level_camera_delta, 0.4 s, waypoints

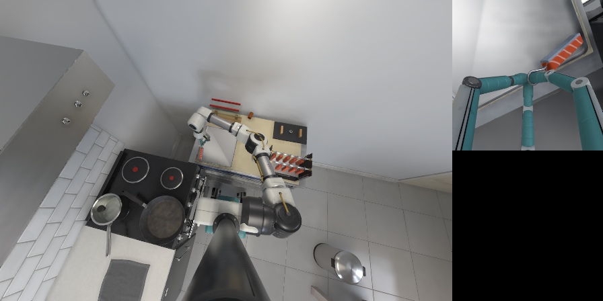R -173 1034 460, 0 100 0, -95 0 -30, 0, tips 0 -5 199, 5 3 199, -4 3 199. Camera 1132, 0 93 36, 100 0 0

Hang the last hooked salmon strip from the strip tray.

R512409445500484500500t500505498i495497497m506496498
